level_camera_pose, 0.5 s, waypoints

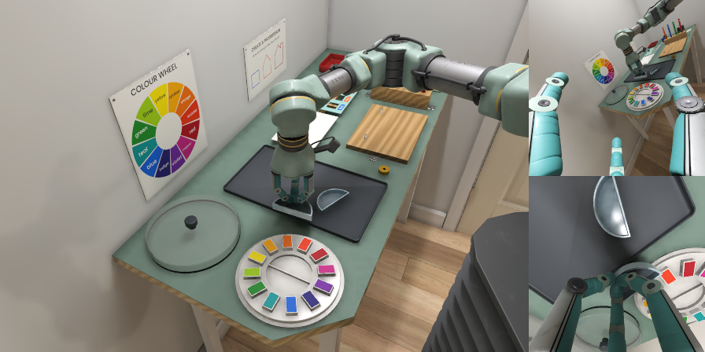R 32 590 605, 1 100 4, -20 4 -98, 0, tips 0 -11 146, 6 4 146, -5 4 146. L 50 409 123, -23 7 97, 97 4 23, 142, tips 0 82 147, 71 -41 147, -71 -41 147. Base. Camera 1460, -4 66 75, 100 6 0
R508647401501600504480504402000t500500500i500500500m500500500 L513602281477507597597504523142t500500500i500500500m500500500 B500500500

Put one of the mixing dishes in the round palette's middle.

R506648373501600506475506403000t500511495i488493492m512492492 L513602280477507597597504523142
